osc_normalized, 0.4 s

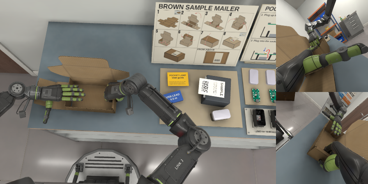R 437 -120 38, 0 -6 -100, 5 100 -6, 4, tips 15 43 121, 20 61 125, 4 62 124, -12 62 121, -28 82 110. L 432 100 9, -2 -52 -86, -5 86 -52, 96, tips 122 0 36, 26 -144 97, 5 -153 102, -17 -144 97, -35 -125 84. Base. Camera 163 -228 1014, 31 1 -95, 2 -100 0

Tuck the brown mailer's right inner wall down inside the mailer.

[-0.008, 0.004, -0.054, 0.000, 0.000, 0.000, 1.00, 0.000, 0.000, 0.000, 0.000, 0.000, 0.000, 0.000, 0.000, 0.000, 0.000, 0.000, 0.000, 0.000, -0.010, 0.000, -0.005, -0.001, 0.003, 0.000, 0.000, 0.000, -1.00, 0.000, 0.000, 0.000, 0.000, 0.000, 0.000, 0.000, 0.000, 0.000, 0.000, 0.000, 0.000, 0.000, 0.000, 0.000, 0.000, 0.000, 0.000]
